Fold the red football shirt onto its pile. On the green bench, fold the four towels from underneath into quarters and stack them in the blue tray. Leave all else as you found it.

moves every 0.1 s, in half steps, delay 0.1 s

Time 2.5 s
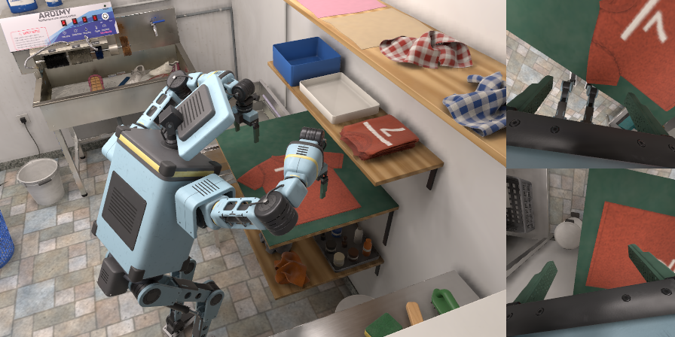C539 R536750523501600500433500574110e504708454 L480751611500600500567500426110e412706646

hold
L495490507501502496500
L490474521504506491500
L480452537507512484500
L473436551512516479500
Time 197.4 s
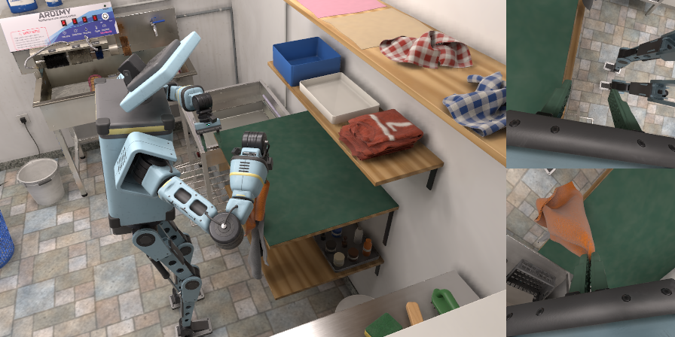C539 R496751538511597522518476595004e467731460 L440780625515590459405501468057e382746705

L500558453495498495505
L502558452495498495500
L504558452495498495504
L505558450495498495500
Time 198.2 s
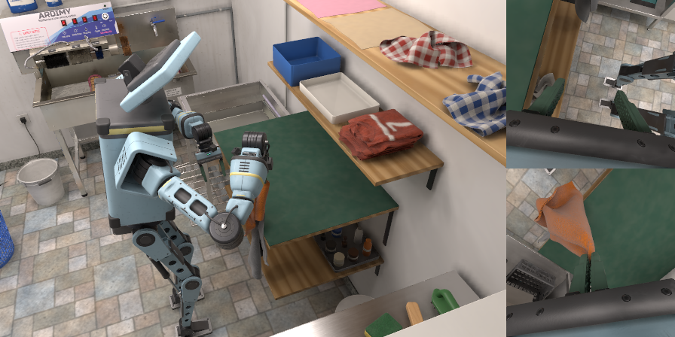C539 R496751538511597522518476595004e467731460 L441806604522585452406504466077e382765691

L517554449493498495504
L519554449493498495500
L519552449490498494505
L519552449490498494500
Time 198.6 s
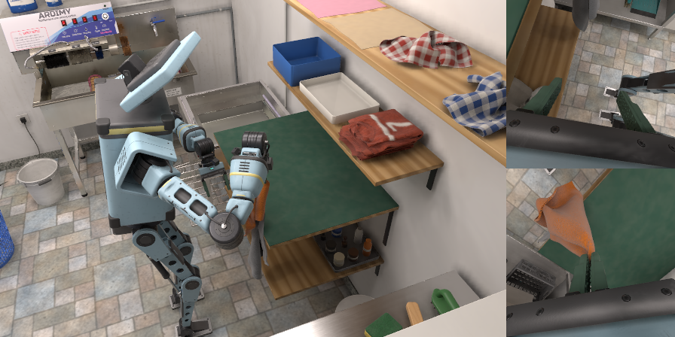C539 R496751538511597522518476595004e467731460 L445818593526581447407506464085e382774681

L522550450492498494500
L530548450492494492500
L536544451491492488506
L540542450491490488500
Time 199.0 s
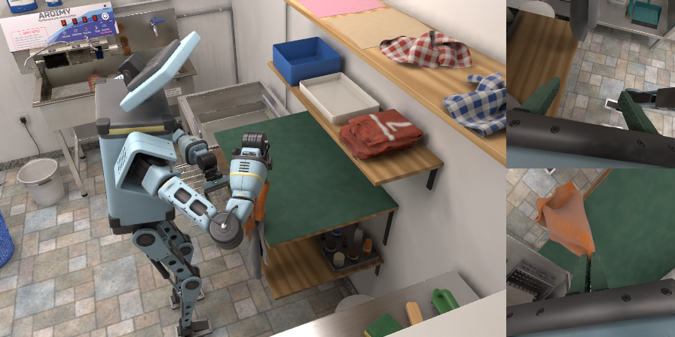C539 R496751538511597522518476595004e467731460 L450829581531576443408508462090e383780671

L544540451491490486503
L544538451491490486500
L543538453491490488500
L537530463492492490500
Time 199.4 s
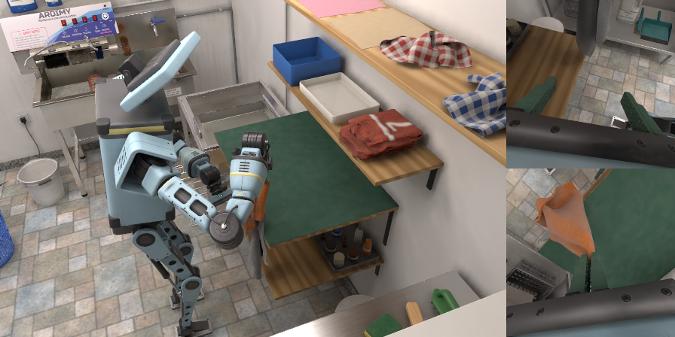C539 R496751538511597522518476595004e467731460 L459838570542568440412515455099e384786659

L527522473494494491500
L513510487
hold
hold
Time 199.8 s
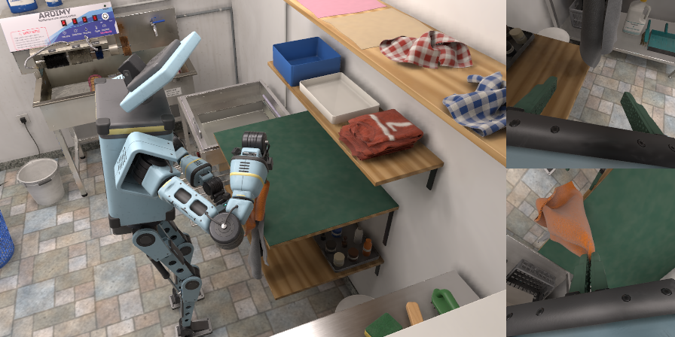C539 R496751538511597522518476595004e467731460 L464843564548563439415518451099e386788650

L500500502
L502500500500500500503
L508502492502500498500
L516502482
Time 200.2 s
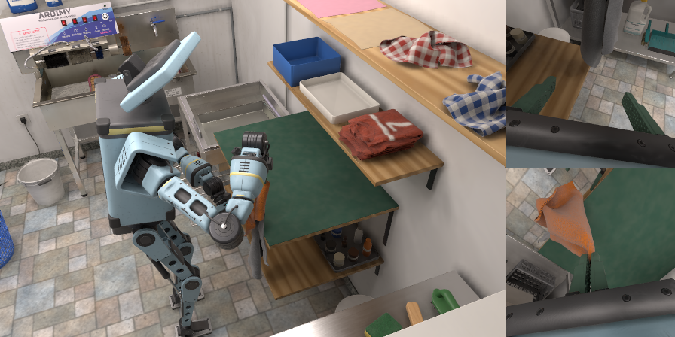C539 R496751538511597522518476595004e467731460 L465843564549563439415518450102e386788650

L527504473503502495500
L534506468505504493504
L537508463505506495500
L539506463507506494503
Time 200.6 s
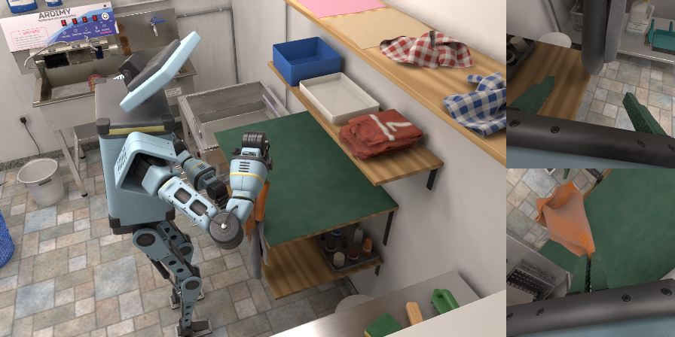C539 R496751538511597522518476595004e467731460 L471845558550562440415522453106e391788644

L537506463506504492500
L535506463505504493500
L528504471503504495500
L520502481503502497500
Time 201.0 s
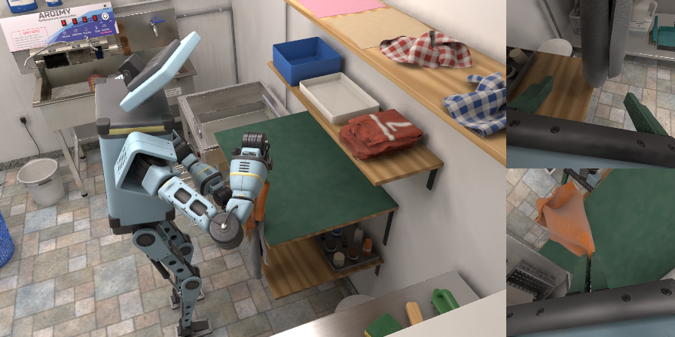C539 R496751538511597522518476595004e467731460 L479846550551562440414529457109e399786635

L510502490
hold
L500500500
hold
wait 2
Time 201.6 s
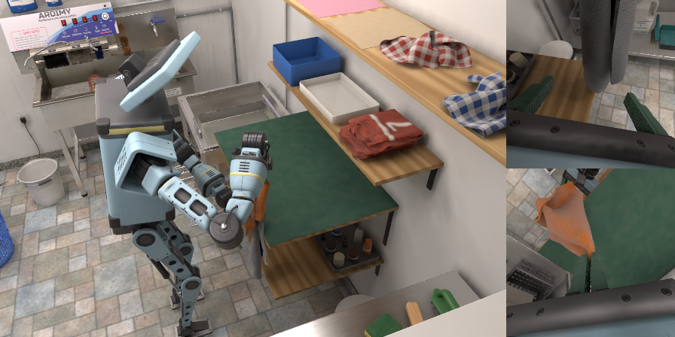C539 R496751538511597522518476595004e467731460 L481846548551563441414530458109e402784632

hold
R498498502 B500499500
R499498506 B500497500
R497500507 B500496500
R497500507 B500495500
R496500511 B500494500
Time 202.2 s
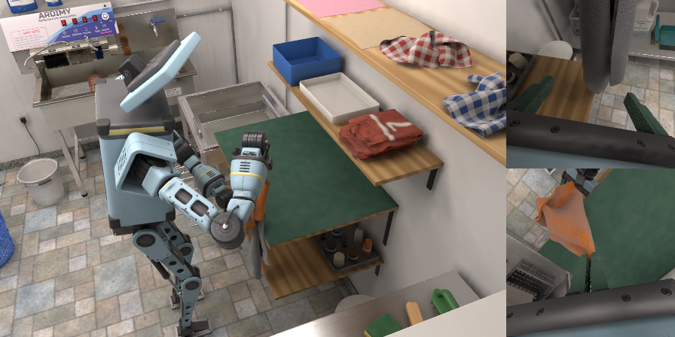C539 R496751538511597522518476595004e468731460 L481846547551563441414530458109e402784631

R495500513 B500493500
R495500515 B500492500
R495500515 B500492500
R496500517 B500491500
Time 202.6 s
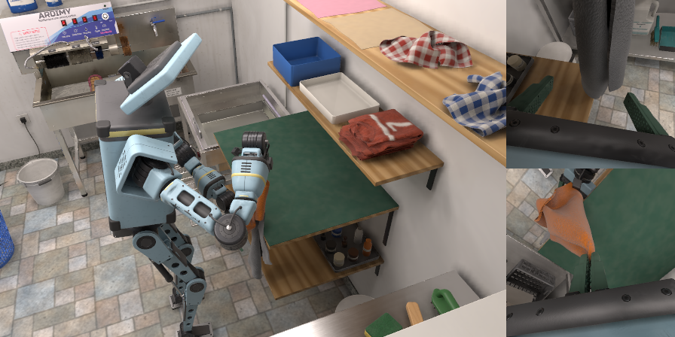C539 R496751538511597522518476595004e471732460 L482846544551563441414530458109e403784628

R494500520 B500490499
R494498520 B500490499
R494498518 B500490500
R494500520 B500489500
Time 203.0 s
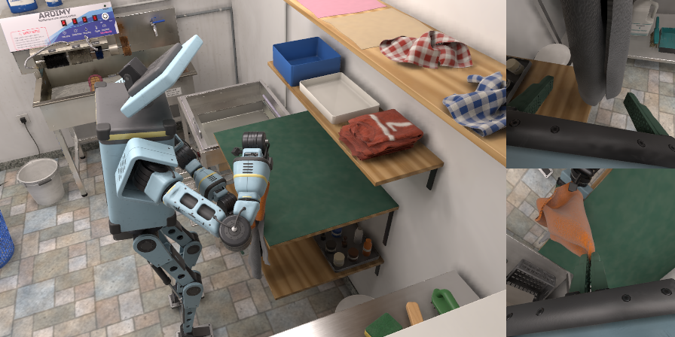C539 R496751538511597522518476595004e474733459 L483846540551563441414530458109e405784624

R494500520 B500489500
R494500518 B500490500
R494500518 B500490500
R494498520 B500491500
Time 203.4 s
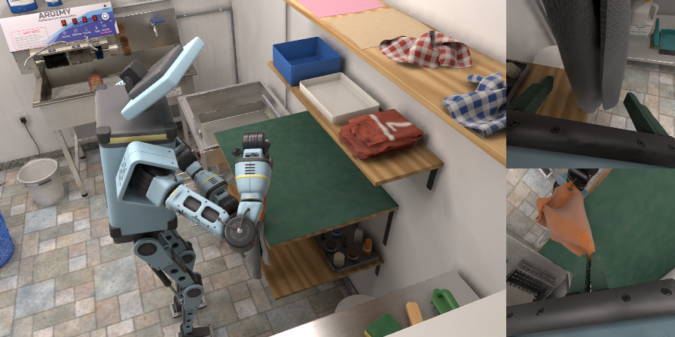C539 R496751537511597522518476595004e477734459 L485846535551563441414530458109e406784620

R496498517 B500491500
R495500515 B500492500
R495500513 B500493500
R496500511 B500494500
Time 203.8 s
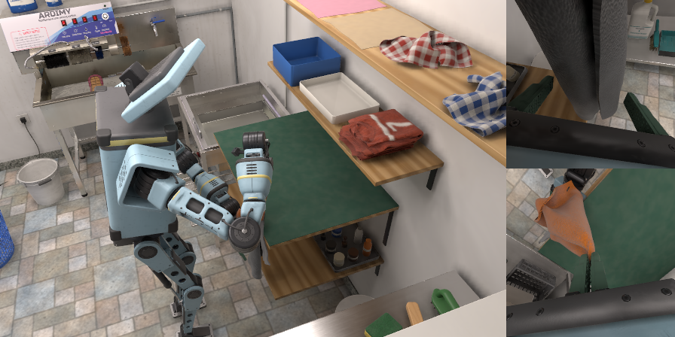C539 R496751537511597522518476595004e480735459 L486846532551563441414530458109e407784616

R496500509 B500495500
R497500507 B500496500
R499498504
B500499499
